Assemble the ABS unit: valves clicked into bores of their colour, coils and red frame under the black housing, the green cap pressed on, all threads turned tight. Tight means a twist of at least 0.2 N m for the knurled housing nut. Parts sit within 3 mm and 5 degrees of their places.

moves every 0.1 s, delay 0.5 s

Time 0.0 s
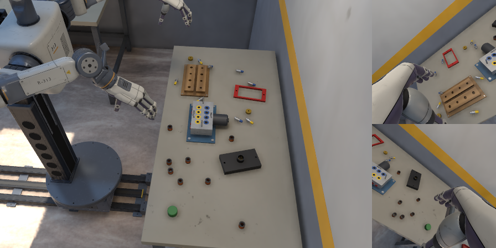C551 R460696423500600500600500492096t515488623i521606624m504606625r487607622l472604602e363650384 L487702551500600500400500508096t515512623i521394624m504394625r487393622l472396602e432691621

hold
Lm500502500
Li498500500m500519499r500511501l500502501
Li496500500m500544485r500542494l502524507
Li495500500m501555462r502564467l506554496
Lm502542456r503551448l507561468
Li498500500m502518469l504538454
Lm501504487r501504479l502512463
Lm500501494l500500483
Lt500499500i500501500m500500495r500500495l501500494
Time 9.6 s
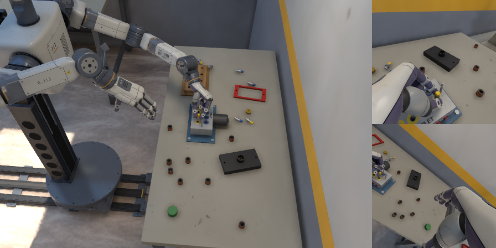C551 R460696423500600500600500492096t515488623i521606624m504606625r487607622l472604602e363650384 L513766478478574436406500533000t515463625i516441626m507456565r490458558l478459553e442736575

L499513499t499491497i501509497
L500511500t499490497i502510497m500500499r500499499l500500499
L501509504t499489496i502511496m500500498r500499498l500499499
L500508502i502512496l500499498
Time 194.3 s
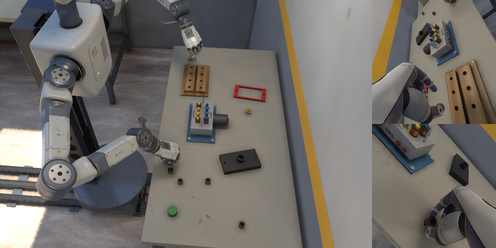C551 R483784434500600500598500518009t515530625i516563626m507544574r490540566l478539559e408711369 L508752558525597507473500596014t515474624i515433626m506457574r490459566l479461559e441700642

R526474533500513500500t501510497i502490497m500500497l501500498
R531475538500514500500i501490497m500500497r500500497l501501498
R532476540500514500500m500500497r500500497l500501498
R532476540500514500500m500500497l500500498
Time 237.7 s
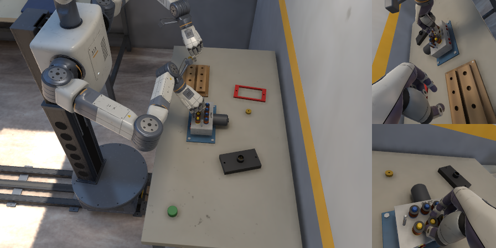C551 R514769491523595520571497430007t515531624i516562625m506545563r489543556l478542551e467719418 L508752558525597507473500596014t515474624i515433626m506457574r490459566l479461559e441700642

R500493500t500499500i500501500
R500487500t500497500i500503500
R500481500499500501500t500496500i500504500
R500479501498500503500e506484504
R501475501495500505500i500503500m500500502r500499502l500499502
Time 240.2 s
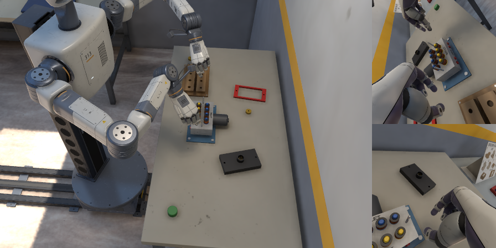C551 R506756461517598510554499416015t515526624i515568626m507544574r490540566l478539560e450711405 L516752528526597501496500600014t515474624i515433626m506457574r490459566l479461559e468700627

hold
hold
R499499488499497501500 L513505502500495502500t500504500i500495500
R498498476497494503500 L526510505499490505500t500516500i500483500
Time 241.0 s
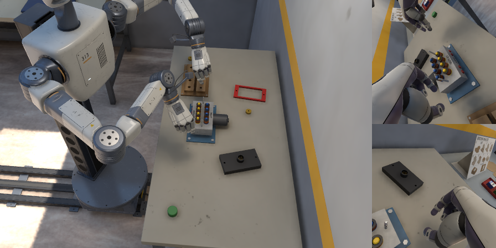C551 R503756454518598508548499412015t515526624i515568626m507544574r490540566l478539560e441711400 L517752520526597500502500600014t515474624i515433626m506457574r490459566l479461559e477700620

R495495447493487506500e466486473 L551519510498481508500
R495497447493487507500e465488475 L550519511498482508500
R495497447493487507500e466488478 L543517509498484507500
R494497448494488507500e469489482 L535514507499484505500
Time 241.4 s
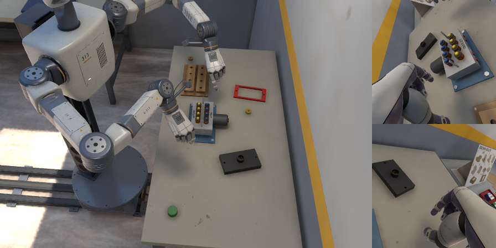C551 R501755438510599503559497419015t515526624i515568626m507544574r490540566l478539560e433708391 L533758523516599501482501598060t515504625i515401626m506457574r490459566l479461559e481702617

R495497454494489505500 L521508504500477503500
R496497461495491504500 L508502502500468501500
R496497465495491504500 L500499500500462499500
R495498464495491505500 L498499500500459499500
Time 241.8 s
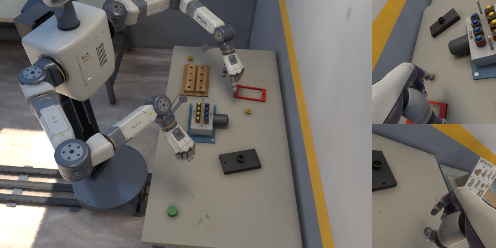C551 R499754416501600495573496432015t515526624i515568626m507544574r490540566l478539560e420702380 L552766527504600501458501591067t515510624i515400625m506457574r490459566l479461559e487706610

R496498463495491505500 L500499500500456499500
R497499464495492504500e484493494 L501500499500453499500
R497498467496492504500 L501500499500448500500
R497498473496494503500 L500500499500443500500
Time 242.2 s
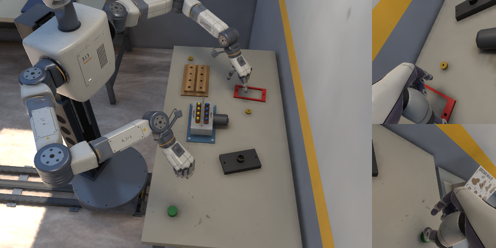C551 R497753398495599487583497444015t515526624i515568626m507544574r490540566l478539560e409699374 L559769529499600500429499571067t515510624i515400625m506457574r490459566l479461559e490708607

R498500485498497502500 L500500499500440500500
L500500499501439500500e524512452
L500501500501440501500
L504502500501446501500
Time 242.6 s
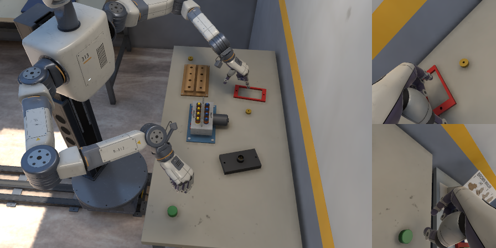C551 R495752384491597479589499454015t515526624i515568626m507544574r490540566l478539560e402697371 L559768529500600500401500517067t515510624i515400625m506457574r490459566l479461559e491709605

R500500501 L513507502501462501500
L523510505501475501500
L530513507501481501500
L532513507500482501500
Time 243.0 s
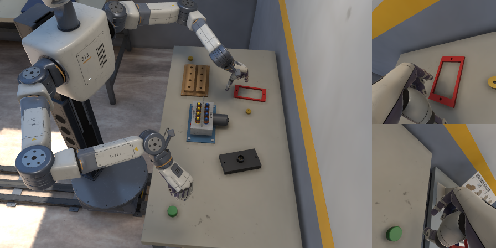C551 R494752378489597477591500458015t515526624i515568626m507544574r490540566l478539560e399696370 L560768529501600499420500440067t515510624i515400625m506457574r490459566l479461559e499714591

L531513506500483500500
L525510505500486499500
L514505502500492499500
L504501501
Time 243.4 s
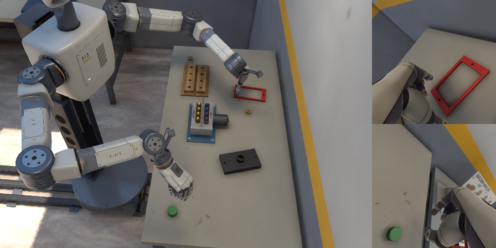C551 R494752378489597477591500458015t515526624i515568626m507544574r490540566l478539560e400696370 L566771530500600500459500409067t515510624i515400625m506457574r490459566l479461559e504718574

hold
hold
hold
Li501496499m500500503
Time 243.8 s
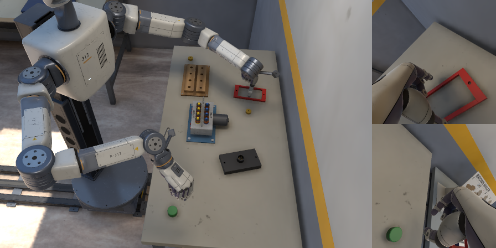C551 R494752378489597476591500458015t515526624i515568626m507544574r490540566l478539560e400696370 L577776532500600500479500402067t515510624i515400625m506457574r490459566l479461559e507719560

Lt500501500i504495499m499497518
Lt500502500i506495499m499481539
Li507497500m500448546
Lm501446533
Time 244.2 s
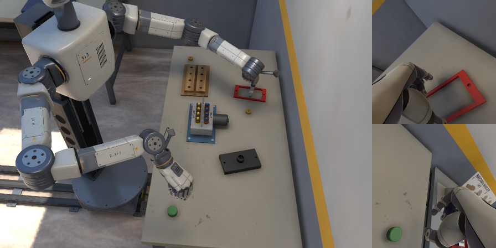C551 R494752379489597476591500458015t515526624i515568626m507544574r490540566l478539560e400696370 L577775533500600499480500402067t515510624i515400625m506457574r490459566l479461559e507719559

Lt500501500i503499500m501460512
Lm501480500
hold
L500501500t500498501i500502501m500498499
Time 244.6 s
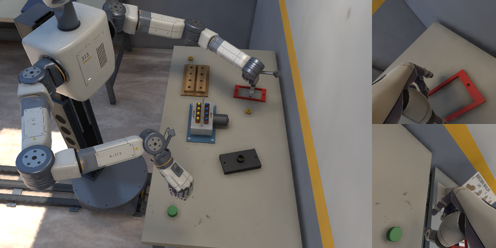C551 R494752379489597477591500458015t515526624i515568626m507544574r490540566l478539560e400696370 L577776533500600500480500402074t515511623i520395624m505448604r490459566l479461559e507719559

L501507501t500496501m500503500
L501516501501500500500t500498501m500501500
L501521501
L501520500m500499500
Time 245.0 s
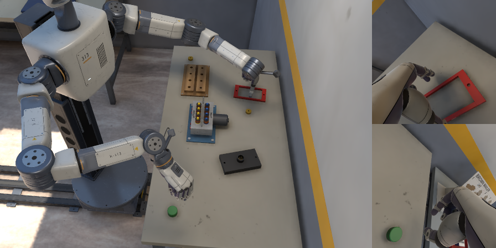C551 R494752378489597477591500458015t515526624i515568626m507544574r490540566l478539560e400696370 L577776532500600500480500402096t515512623i524394624m506396626r490459566l479461559e507719559

L501515501e500503495
L500512501
L500507500
hold
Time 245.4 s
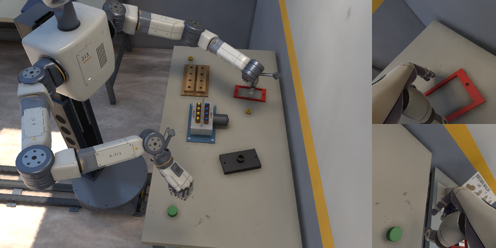C551 R494752379489597477591500458015t515526624i515568626m507544574r490540566l478539560e400696370 L577780533500600500480500402096t515509624i523398626m506397625r490459566l479461559e507720558

L500501500
hold
Lm500501500
Lt500493501i500503500m500505500
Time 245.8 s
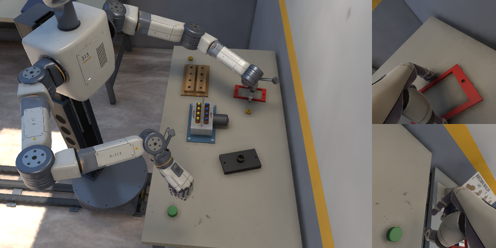C551 R494752378489597477591500458015t515526624i515568626m507544574r490540566l478539560e400696370 L578786533500600500480501402096t515510624i523398626m506396625r490459566l479461559e506722556

L500501500500500501500i500503500
Li500501499m500505500
Lt500496500i500498499m500506501
Lm500505500
Lt500496499i501496498m500505500
Lt500502500i501493498m500505500
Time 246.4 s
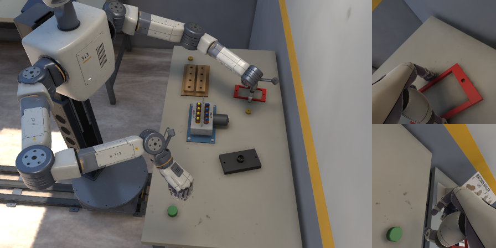C551 R494752379489597477591500458015t515526624i515568626m507544574r490540566l478539560e400696370 L578786533500600501480501402095t515508624i523399626m506396625r490459566l479461559e506722556

Lm500505500
Lm500505500
Li500496499m500505500
L500500500m500505500
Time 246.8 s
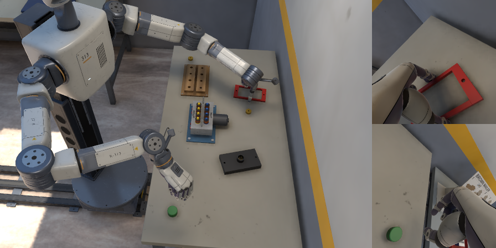C551 R494752378489597477591500458015t515526624i515568626m507544574r490540566l478539560e400696370 L578786533500600501480501402085t515502625i523403627m506402625r490459566l479461559e506722555

L500496500t500497501i500499500m500502501
L500489500500501499500t500486501i500506501m500506500r500500498l500500499
L501480500500505499500t500475502i499511503m500510500r500500497l501500497
L499473499500510500500t500473500i499511502m500514498
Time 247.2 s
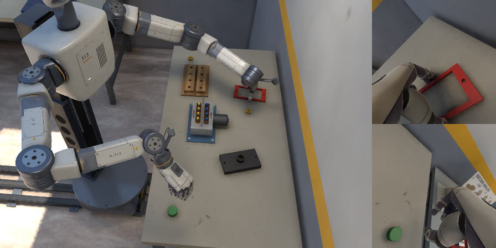C551 R494752379489597477591500458015t515526624i515568626m507544574r490540566l478539560e400696370 L578786533500600501480501402087t515504625i524399626m506406625r490459566l479461559e506722555

L494467496499515500500t500476500m500517498r500500497l501499497
L486466490499519500500r500500497l501500497
L476473483500520500500i500506501l500500498e498489529
L468481476500520500500t499477500r500500497l500500498
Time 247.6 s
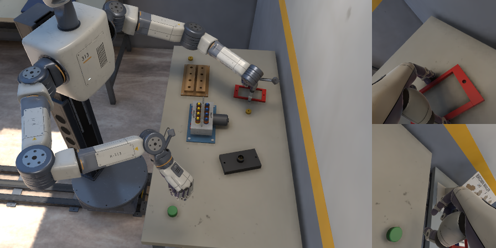C551 R494752378489597477591500458015t515526624i515568626m507544574r490540566l478539560e400696370 L578784533500600501479501402085t515503625i524399626m506407625r490459566l479461559e506722556

L464486472500520501500
L463486471500521501500r500499497l500499498
L463486472500521501500
L462486472500520500500e499496507
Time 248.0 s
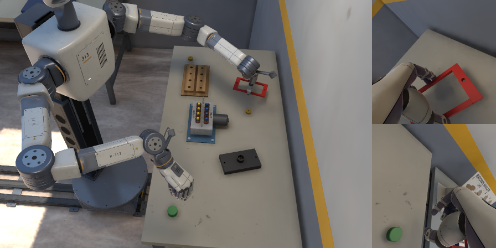C551 R494752378489597477591500458015t515526624i515568626m507544574r490540566l478539560e400696370 L575772531501600500461500408079t516499625i523405627m506406625r490460562l479460555e506718566

L463486472500520500500r500499498l500499499e500495504
L463486471500520500500e501495500
L463487471500520501500e502495497
L463487471500520501500t499477500r499499499l500499499
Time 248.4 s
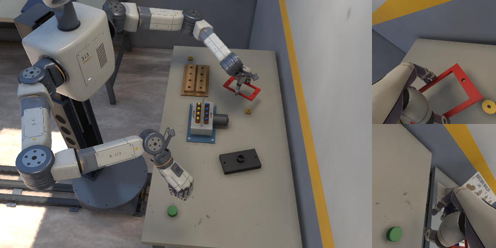C551 R494752378489597477591500458015t515526624i515568626m507544574r490540566l478539560e399696370 L562765521501600500437501422079t516499625i523405627m506406625r490460559l479460553e505716574

L463486472500521501500
L463486472500520501500
L462486472500520501500
L463488472500521500500
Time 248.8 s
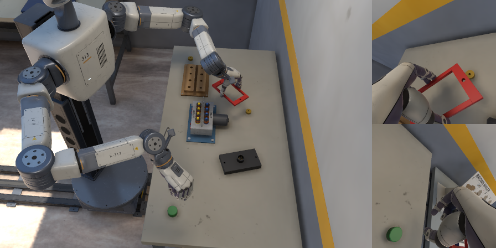C551 R494752378489597477591500458015t515526624i515568626m507544574r490540566l478539560e400696370 L547760510501600500418501443079t516499625i523405627m506406625r490458556l478459552e505714576

L467493475500520500500e503496490
L474503479500519500500
R500500500 L485516488500517501500
L494523496499514501500
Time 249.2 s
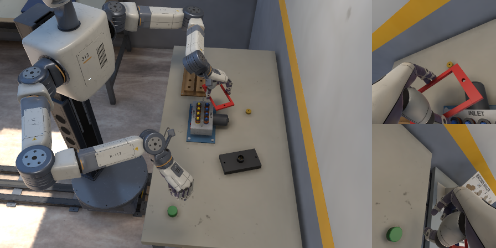C551 R494752379489597477591500458015t515526624i515568626m507544574r490540566l478539560e400696370 L532754498501600500405501468079t515499625i523405627m506406625r490457556l478458551e506713573

L499516500
L500506501
L500500500500500500500
hold
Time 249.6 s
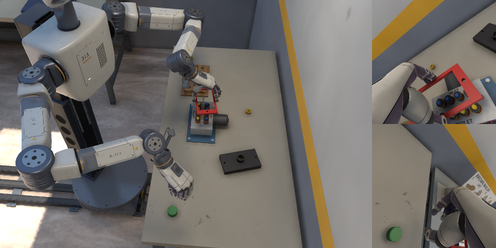C551 R494752378489597477591500458015t515526624i515568626m507544574r490540566l478539560e400696370 L519752488501600501400501495079t515499625i523405627m506406625r490457556l478458551e507712569

hold
L501502499499501499500
L501505499497502498500
L500507499497502498500
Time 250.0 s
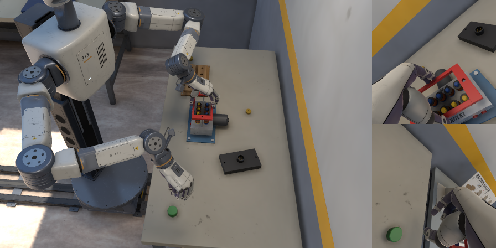C551 R494752379489597476591500458015t515526624i515568626m507544574r490540566l478539560e400696370 L517758487500600500400500508079t515499625i523405627m506406625r490457556l478458551e506714571

L499508500
L500510500t498477500r500499500
L500513500
L501515500
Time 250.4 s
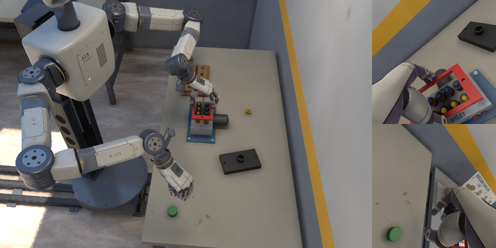C551 R494752378489597477591500458015t515526624i515568626m507544574r490540566l478539560e400696370 L518758487501600500400501508079t515499625i523405627m506406625r490457556l478458551e506715571

L500516500
L500515500
L500512500500500499500
L500510500e500501500
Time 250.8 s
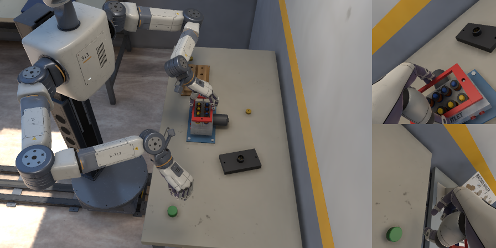C551 R494752378489597477591500458015t515526624i515568626m507544574r490540566l478539560e400696370 L517761486502600497401503510079t515499625i523405627m506406625r490457556l478458551e505716573

L500508500
L500505500
hold
hold
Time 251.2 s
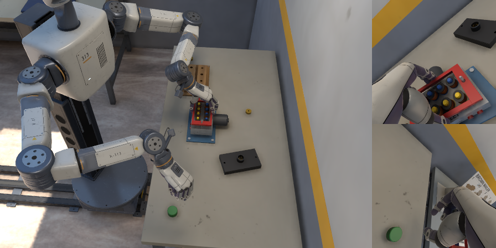C551 R494752378489597477591500458015t515526624i515568626m507544574r490540566l478539560e400696370 L518767486502600497401503510079t514499625i523405627m506406625r490457556l478458551e504719573

hold
hold
hold
L500499501t500478500i500507501
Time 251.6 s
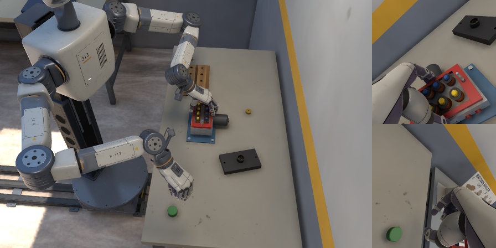C551 R494752378489597477591500458015t515526624i515568626m507544574r490540566l478539560e400696370 L518771486503600497401504510079t514499625i523405627m506406625r490457556l478458551e504720573

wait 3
Rt500499500i500501500m500500501
Rt500493502i500508502m499500509
Rt500480502i501519502m498505527
Rt500469500i505530500m497537546
Rt500469498i505529497m497557541
Ri506518497m501550522
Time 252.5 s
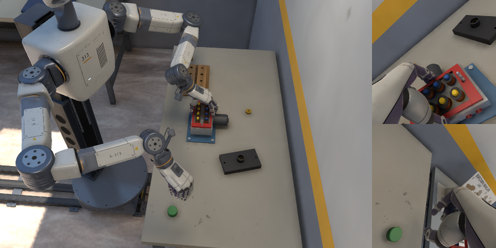C551 R494752378489597477591500458015t515526624i515568626m507544574r490540566l478539560e400696370 L518771487503600497401504510079t515500625i524405627m506406625r490457556l478458551e504720573

Ri505507498m504529504
Rm503513499
Lt501477500
hold
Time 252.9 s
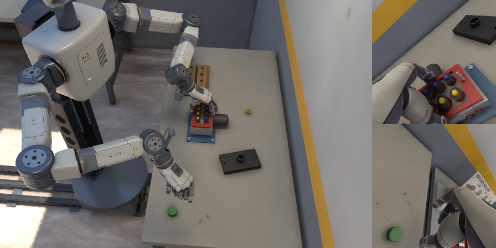C551 R494752378489597477591500458060t515502626i518594627m502561614r490540566l478539560e400696370 L518771487503600497401504510079t515500625i524405627m506406625r490457556l478458551e504720573

hold
hold
R496510499503495499500t500504501i500497500m500497500 Lt500479500i500505501m500515499
R492521498506491498500t500518502i500486501m500487501 L500498500t500491501i500502501m500507500
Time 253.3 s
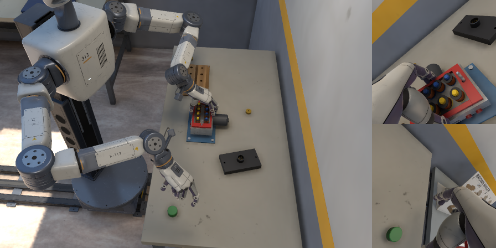C551 R494752378489597477591500458096t515488623i524605624m506604625r490540566l478539560e400696370 L518771487503600497401504510079t515500625i524405627m506406625r490457556l478458551e504720573

R488530496509488498500i500486501 L500492500t500501500i500499500m500499500
R488532496510487497500t500514500i500487500m500488500 L500485499500502500500t500503500i500498500m500498500
R487533496511486497500t500510500i500488500m500489500 L500477500500506500500t500503500i500497499m500496500
R488533497511486497500t500506500i500489500m500488500 L501471499500511500500
R489531497510487497500t500507500i500495500m500489500 L504470494501515500500t500503500m500494500r500502502l500501502
